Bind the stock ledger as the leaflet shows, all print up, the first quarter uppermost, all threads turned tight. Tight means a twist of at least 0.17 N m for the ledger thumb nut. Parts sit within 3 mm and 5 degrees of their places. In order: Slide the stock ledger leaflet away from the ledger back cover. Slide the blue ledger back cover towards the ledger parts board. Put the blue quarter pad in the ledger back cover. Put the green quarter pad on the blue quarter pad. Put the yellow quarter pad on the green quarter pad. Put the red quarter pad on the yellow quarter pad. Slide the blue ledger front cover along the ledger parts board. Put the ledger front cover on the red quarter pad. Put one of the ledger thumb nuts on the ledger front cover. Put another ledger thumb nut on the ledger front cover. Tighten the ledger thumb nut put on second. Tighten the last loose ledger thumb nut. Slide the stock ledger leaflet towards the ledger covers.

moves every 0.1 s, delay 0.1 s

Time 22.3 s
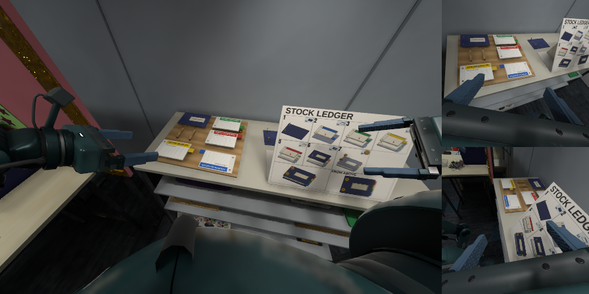C545 R584563315426552542532471590110e617582233 L450563317553556563577499436110e383585244

hold
B501500497
B502500489
B504500478
B506500466
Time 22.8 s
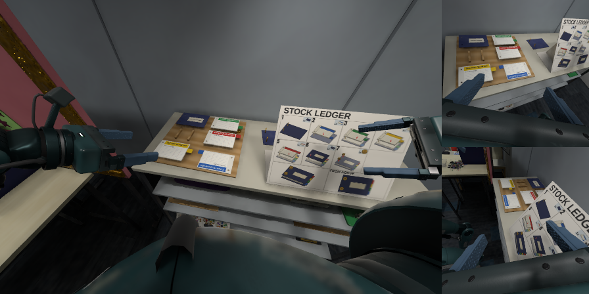C545 R585563314426552543532471590110e617582233 L451563318554556563576499435110e383585244

B509500456
B511500447
B512499438
B513499430
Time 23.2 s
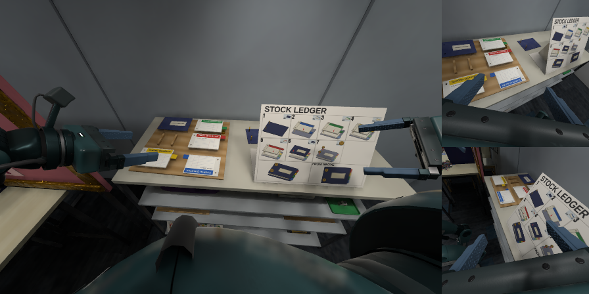C545 R586562313427552544534471590110e617581232 L452562318555556562575499434110e383584243

B515499426
B516499422
B516499419
B516499417
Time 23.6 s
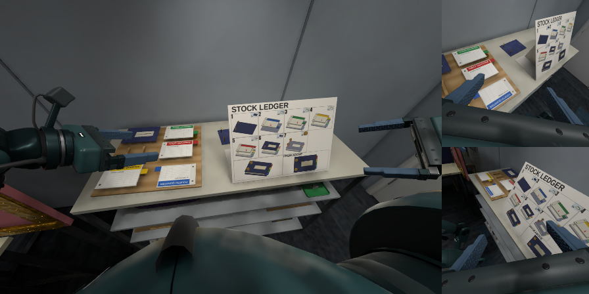C545 R588563311427552545534471589110e618581231 L454563318555556562575499433110e384584242

B516499418
B515499422
B514499426
B513499431
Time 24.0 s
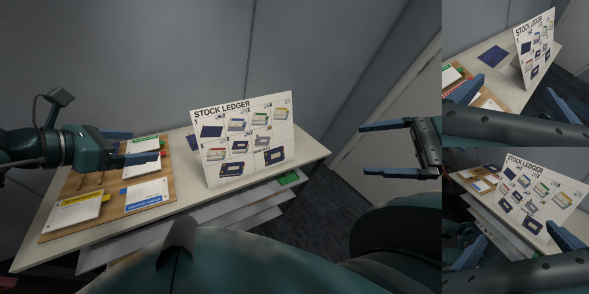C545 R588562311428552546535471589110e618581231 L455562319556556561574499433110e384584244

B512500438
B511500447
B509500456
B507500466
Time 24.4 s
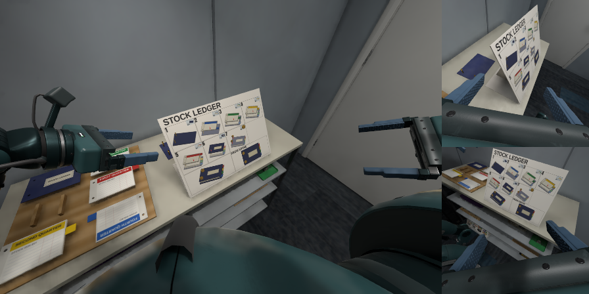C544 R587563314427552544533471590110e619582233 L454563318554556562576499435110e385585243

B504500477
B502500489
hold
hold
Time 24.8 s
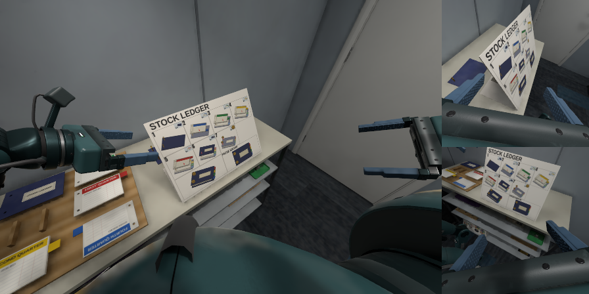C545 R587562310426552543532471590110e619581228 L453562313554556563576499435110e385584240

L499508501498501497460 B500500500
L497516502497502493460
L495524502495503489460
L495529502494504487460
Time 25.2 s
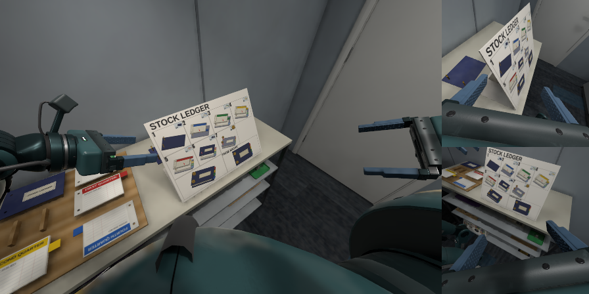C545 R586562310426552543532471590110e619581228 L452567314559554560575493434095e385586237

L495533503494504486460
L495533503494504486500
L494533503495504486500e516518481
L494532503495504485500
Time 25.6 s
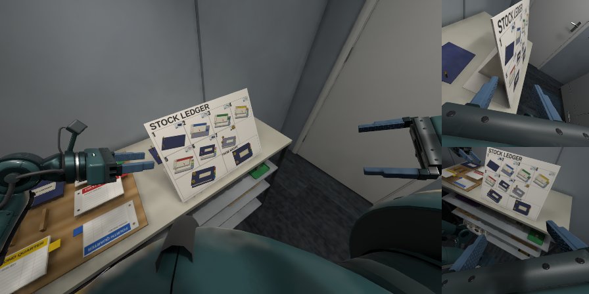C545 R587562310426552543532471590110e619581228 L450580315572546551567472431059e389593226

L495531503495504486500
L496528503496504487500
L497522502497503490500
L497515502498501493500
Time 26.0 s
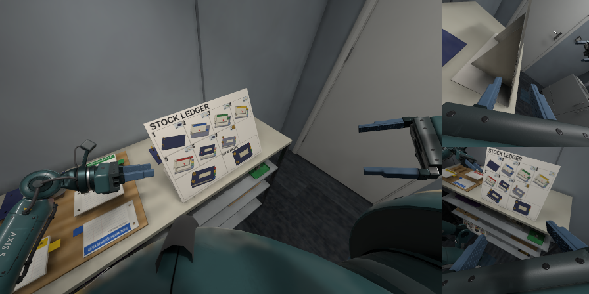C545 R587562310426552543532471590110e619581228 L448592316583533544555455430051e396599221

L498507501
L500502500499500499500
L500500500
hold
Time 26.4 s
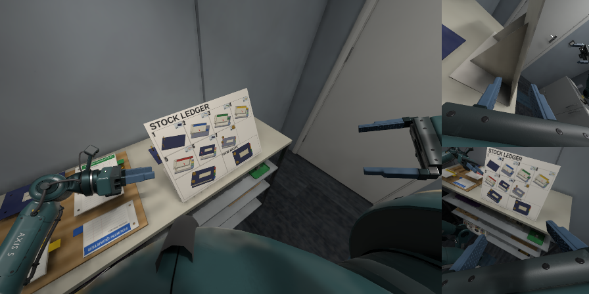C545 R587562310426552543532471590110e619581228 L447594317585530543552451430051e398601221

L501500500500500500479
L509500504
L517500508
L523500510
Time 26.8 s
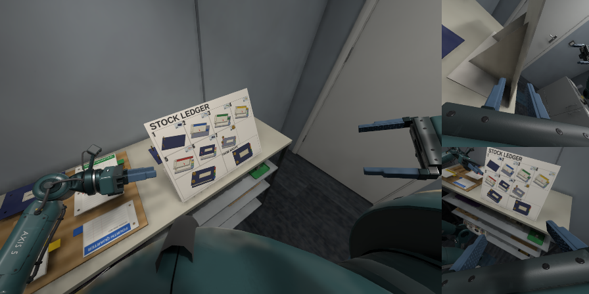C545 R587562310426552543532471590110e619581228 L449594318585530543552451430032e398601222

L525500511
L524502510
L519504510
L516505508
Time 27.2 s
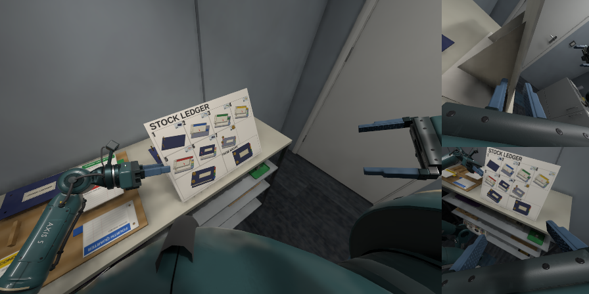C545 R587562310426552543532471590110e619581228 L459595322585530543552451430030e402603227

L513504507
L508503503
hold
L500500500
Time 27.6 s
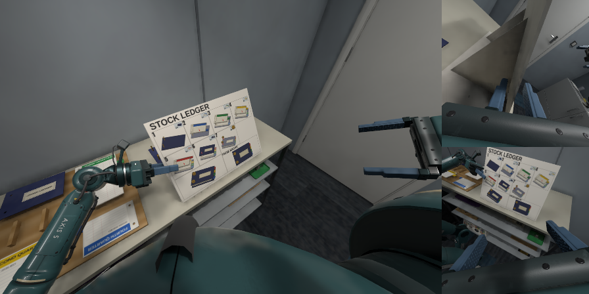C545 R586562310426552543532471590110e619581228 L463597324585530543553451430030e404604230

hold
L500500500500500500470
hold
hold
hold
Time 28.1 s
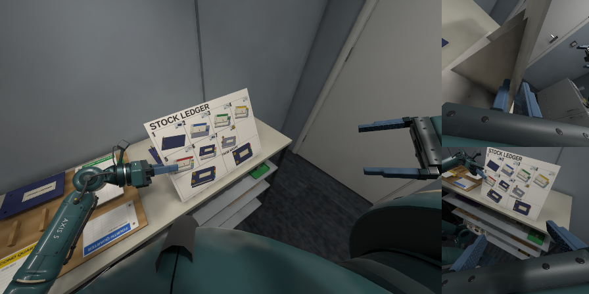C545 R587562310426552543532471590110e619581228 L463597324585530543553451430017e405604230

hold
hold
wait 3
L501500501
L502500502
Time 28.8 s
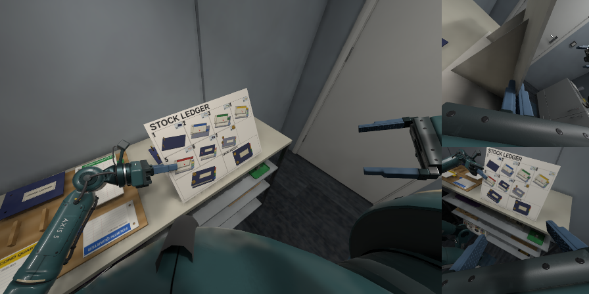C545 R587562310426552543532471590110e619581228 L463597324585530543552451430003e405604230

L504500503
L505500503
hold
L501500501
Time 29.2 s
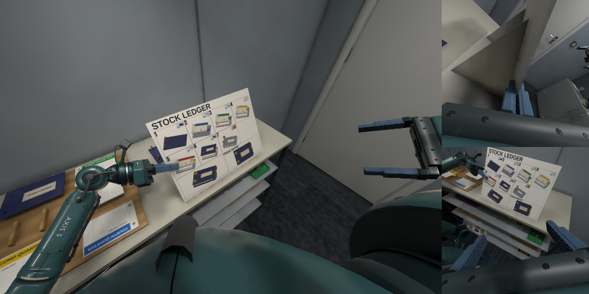C545 R587562310426552543532471590110e619581228 L465597325585530543552451430003e405605231

hold
hold
L509500507e508503509
L519500514
L526500519
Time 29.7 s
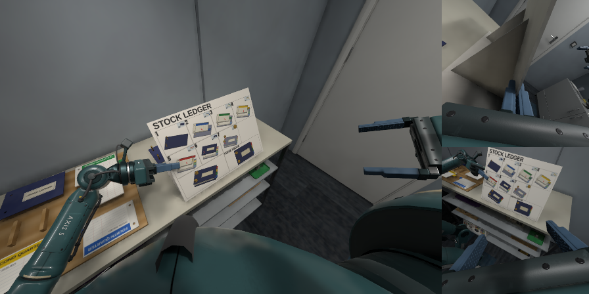C545 R586562310426552543532471590110e619581228 L466597326585530543552451430003e406605233

L528500521
L529500521
L529499521
L529499521
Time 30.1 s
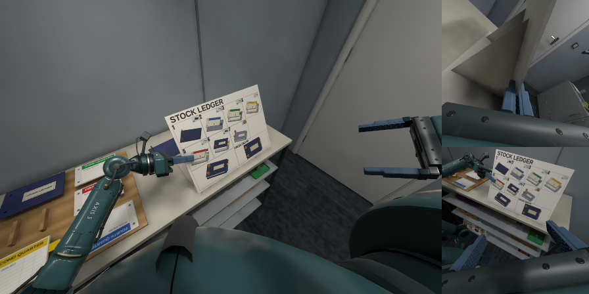C545 R587562310426552543532471590110e619581228 L477597335585530543552451431003e413606242

L529499521
L529500521
L530500521
L529499521e524495522
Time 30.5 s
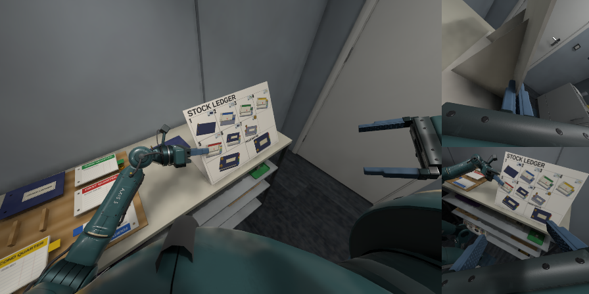C545 R587562310426552543532471590110e619581228 L490597344585530543552451431003e421605252

L527499520
L524499517
L518500513
L510500507
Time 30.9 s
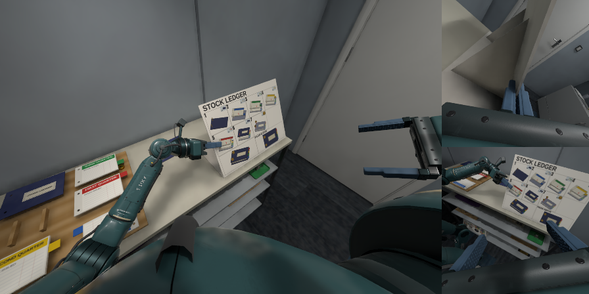C545 R587562310426552543532471590110e619581228 L501597352585530543552450431003e430603261

hold
L500499500
hold
hold
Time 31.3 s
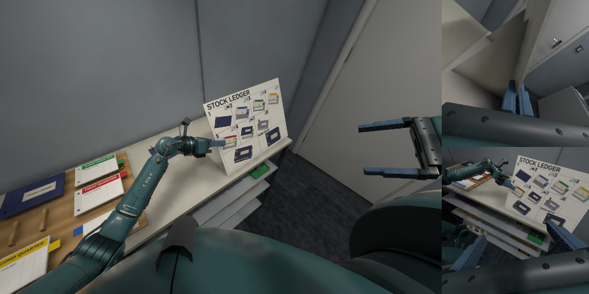C545 R587562310426552543532471590110e619581228 L504597354585529543552450431003e432602262

hold
L499500500501501501540
L499500500501501501540
L500500500500500500540
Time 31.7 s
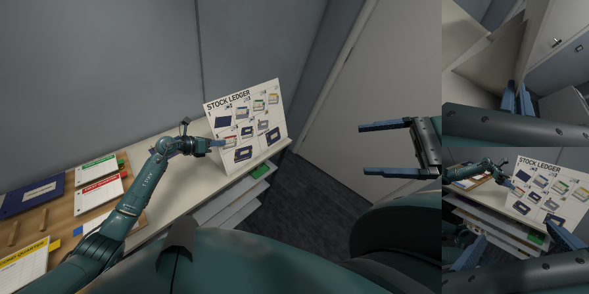C545 R587562310426552543532471590110e619581228 L503597354585530543552451430011e432602263

L500500500500500500540
L500500500500500500540
L500500500500500500540
L500501500500500500540
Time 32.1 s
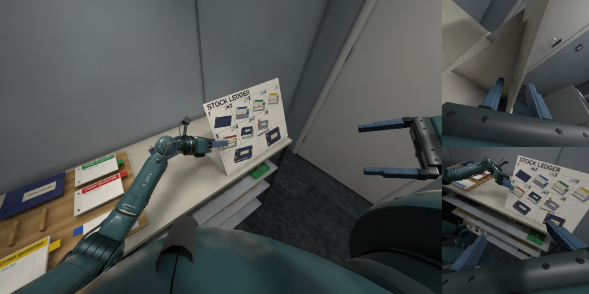C545 R587562310426552543532471590110e619581228 L503596354585530543552451430047e432602263

L500500500500500500540
L500500500500500500540
hold
hold
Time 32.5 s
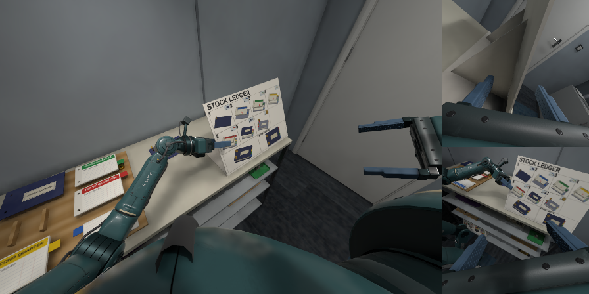C545 R587562310426552543532471590110e619581228 L504597354585530543552451430083e432602263

hold
hold
hold
L494498497
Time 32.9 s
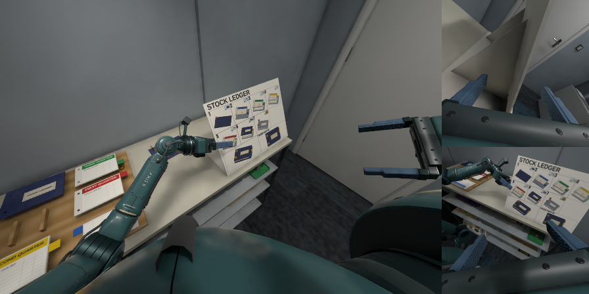C545 R587562310426552543532471590110e619581228 L504597354585530543552451430100e432602263

L483494492
L469494490499500502500
L458499493498501506500
L451506500498502511500e472490501
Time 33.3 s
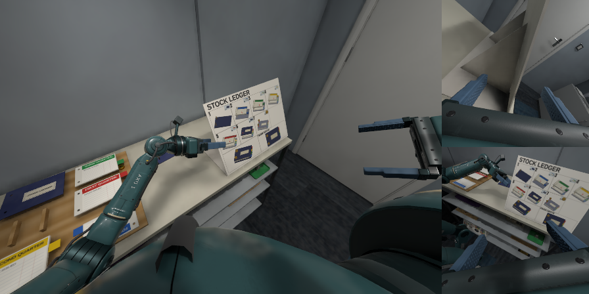C545 R586562310426552543532471590110e619581228 L495595351585532543553452430100e427602261

L449513508497503516500
L449518513497504519500
L447519515498504520500
L446520515498503520500
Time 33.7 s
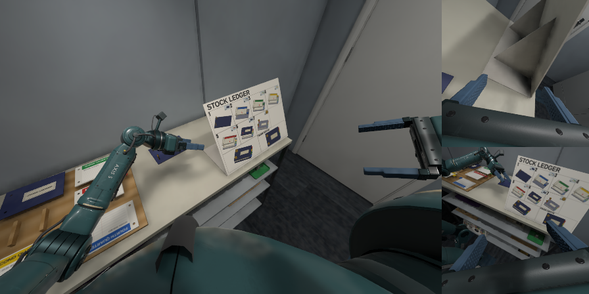C545 R587562310426552543532471590110e619581228 L473600355577552538560463429100e415596263

L446519514498503519500
L446518514499503519500
L446518515500503520500
L446517515500503520500e493480513
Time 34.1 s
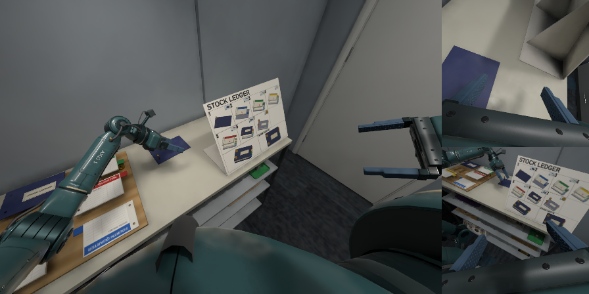C545 R587562310426552543532471590110e619581228 L451608361561572534565479427100e408586269

L447517514500503519500e496482512
L455514512501503517500
L464511510501502514500
L478506506501501509500
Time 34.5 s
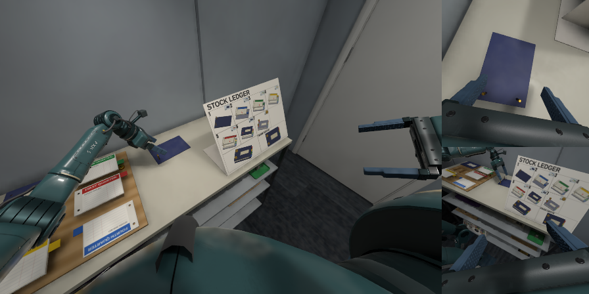C545 R586562310426552543532471590110e619581228 L431614366542585532565496424100e405578274

L490503502
hold
hold
hold
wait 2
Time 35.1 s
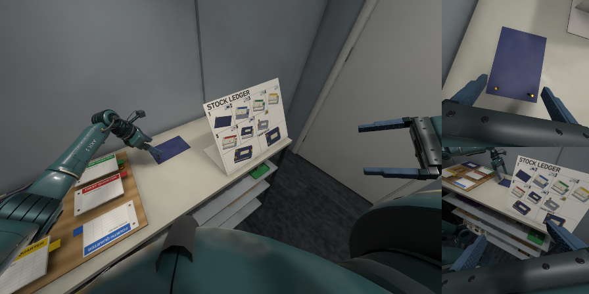C545 R587562310426552543532471590110e619581228 L427615367538587533565500424100e405576275

L501500501
hold
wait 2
L499508497500500500496
L497515495
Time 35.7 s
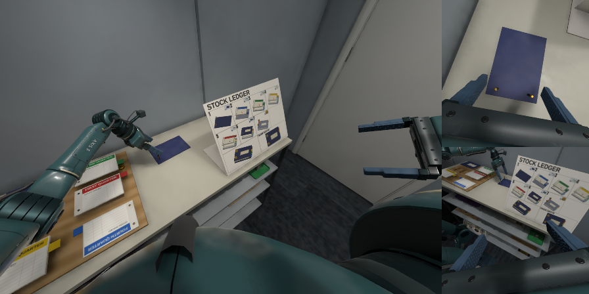C545 R586562310426552543532471590110e619581228 L427615368538587533565500424100e405576275

L497518496
L498516498
L500513499
L500509500
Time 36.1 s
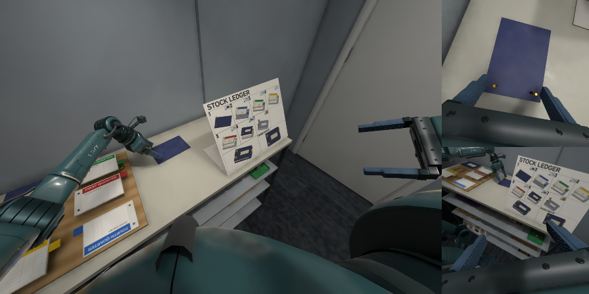C545 R587562310426552543532471590110e619581228 L426622366538587533565500424096e405578273

hold
L500502500
hold
hold
L500500500500500500475
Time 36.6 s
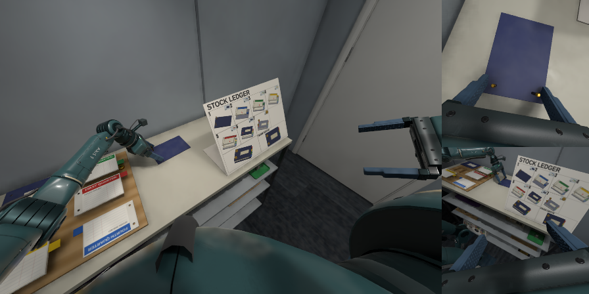C545 R587562310426552543532471590110e619581228 L426624366538587533565500424096e405579273

hold
hold
hold
hold
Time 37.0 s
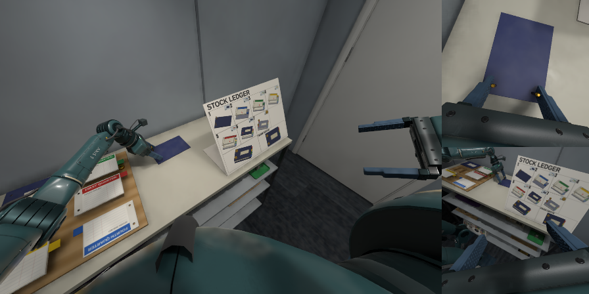C545 R587562310426552543532471590110e619581228 L426624366538587533565500424077e405579273

hold
L500500500500500500493
L500500500500500500504
L500499494
L501498483500501500500
L502498472500502499500
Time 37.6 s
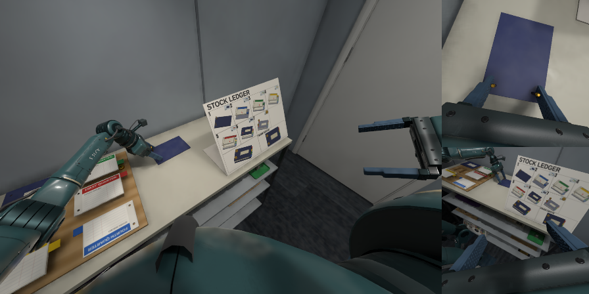C545 R587562310426552543532471590110e619581228 L426624364538587533565500424077e405579272

L502498465500502499500
L502499462500502499500e481513467
L502500461500502499500e483512467
L503499461500502499500
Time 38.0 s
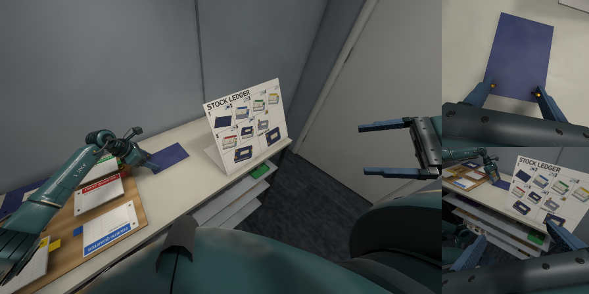C545 R587562310426552543532471590110e619581228 L427624350539586532563500422077e397584260

L503499461500502500500
L502499464500502500500
L502500466499502499500
L501500471499502499500
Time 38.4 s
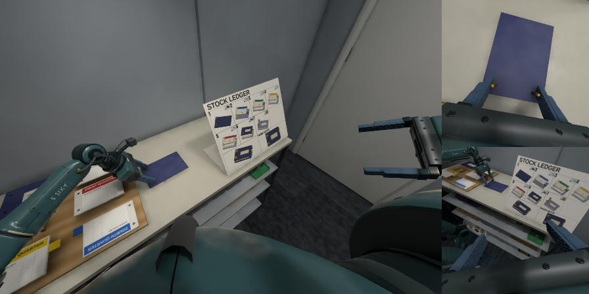C545 R587562310426552543532471590110e619581228 L428624334539587531561501420077e390587246

L501501478
L501501487500501500500
L500501494
L500500499
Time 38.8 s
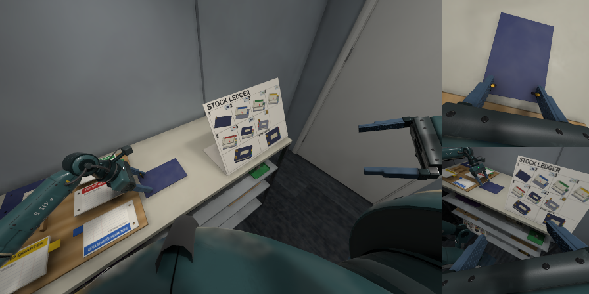C545 R587562310426552543532471590110e619581228 L428624326540587529559500419077e386586238

hold
hold
L500500500500500500533
hold
hold
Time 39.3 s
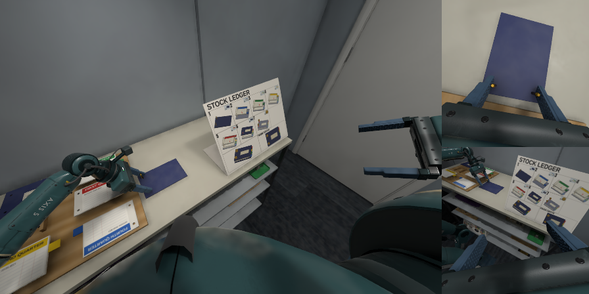C545 R587562310426552543532471590110e619581228 L428624326540587529559500419081e386586238

hold
hold
hold
L500493500
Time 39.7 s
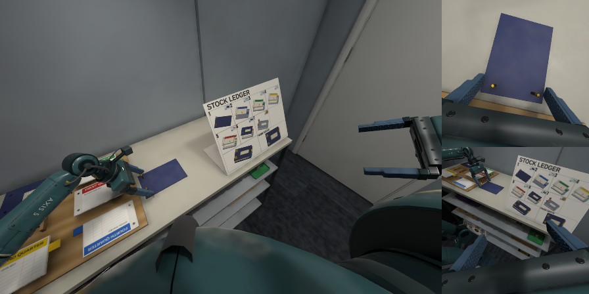C545 R587562310426552543532471590110e619581228 L428624326540587529559500419110e386586238

L500480501
L500472501
L500472500
L499479500
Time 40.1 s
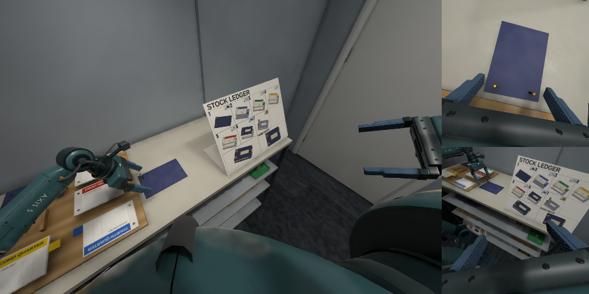C545 R587562310426552543532471590110e619581228 L428617326540587529559500419110e385584239

hold
L500498500
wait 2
B500499500
B501495500
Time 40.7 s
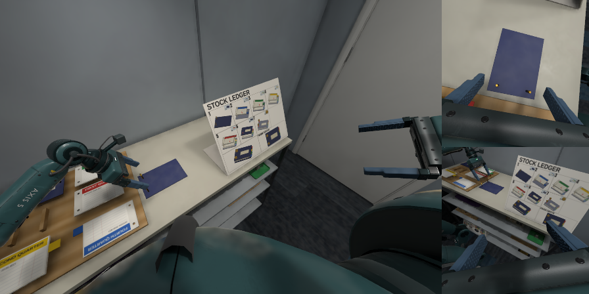C545 R587562310426552543532471590110e619581228 L428612326540587529559500419110e384582240

B501490502
B502485503
B503480504
B504475505
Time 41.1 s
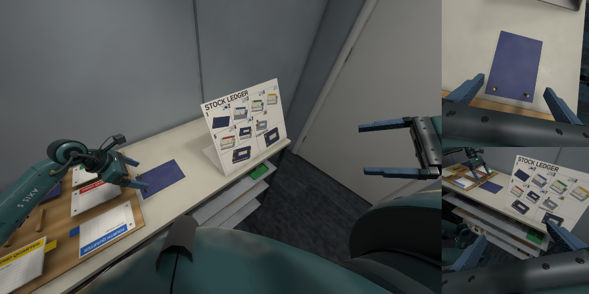C545 R587566312427552544533471590110e618585230 L429616329540587529558500419110e383586244

B504471506
B504468506
B505466506
B505463507
